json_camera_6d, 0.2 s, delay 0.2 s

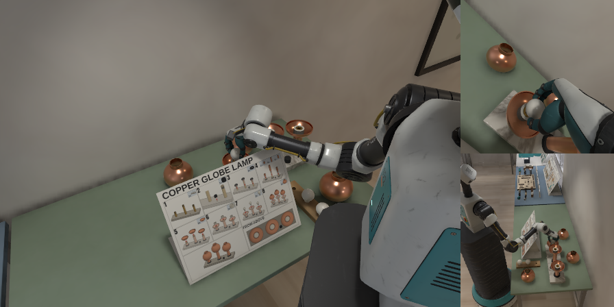R 22 -2 1110, 4 77 63, -63 -47 62, 40, tips 14 19 125, 24 73 126, 6 73 126, -10 42 56, -22 41 51. Base. Camera 857, -5 -77 -64
{"arm": {"position": [0.022, -0.002, 1.110], "rotation": [-0.777, 0.424, -0.466, -0.629, -0.475, 0.616], "gripper": 0.040, "thumb": [0.014, 0.019, 0.125], "index": [0.024, 0.073, 0.126], "middle": [0.006, 0.073, 0.126], "ring": [-0.010, 0.042, 0.056], "little": [-0.022, 0.041, 0.051]}, "base": [0.000, 0.000, 0.000]}

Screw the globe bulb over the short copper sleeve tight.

{"arm": {"position": [0.023, -0.003, 1.109], "rotation": [-0.309, 0.617, -0.724, -0.950, -0.162, 0.267], "gripper": 0.051, "thumb": [0.015, 0.013, 0.125], "index": [0.024, 0.080, 0.126], "middle": [0.006, 0.080, 0.126], "ring": [-0.010, 0.041, 0.062], "little": [-0.021, 0.040, 0.056]}, "base": [0.000, 0.000, 0.001]}
